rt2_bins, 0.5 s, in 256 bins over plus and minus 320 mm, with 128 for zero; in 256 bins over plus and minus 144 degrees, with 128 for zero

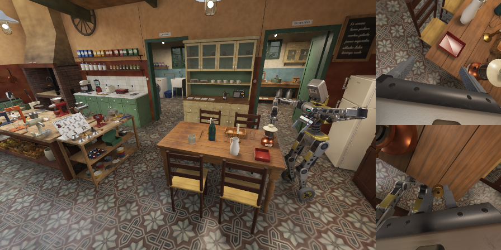R 375 -229 190, 0 0 -100, 40 -92 0, 25. L 457 319 398, 53 0 -85, -1 -100 0, 110. Base. Camera 1535 1621 1084, -2 -91 -41, -100 4 -3

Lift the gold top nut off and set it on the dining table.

0 125 124 84 128 128 123 219 128 128 128 128 128 128 0 128 128 128
